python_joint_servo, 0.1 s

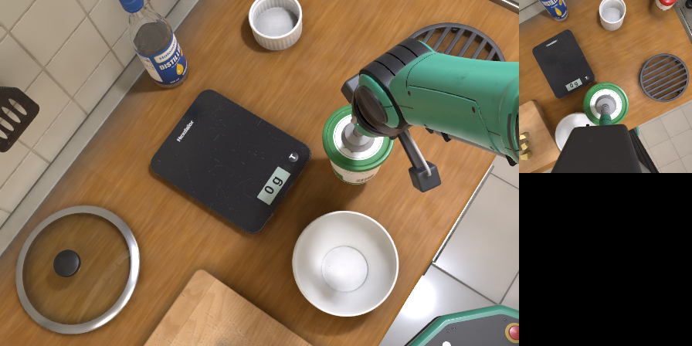R joints 67 36 13 93 0 24 1, 264 -477 155, 9 -22 -97, -93 -38 0, 0. Torso joints 913. Camera 353 -177 965, 6 -32 -95, -98 18 -12
arm.servo_j([1.164, 0.636, 0.225, 1.619, -0.005, 0.427, 0.022])
arm.gripper.move(0.000)
torso.move(0.913)

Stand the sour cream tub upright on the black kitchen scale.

arm.servo_j([1.101, 0.727, 0.185, 1.485, 0.008, 0.501, 0.005])
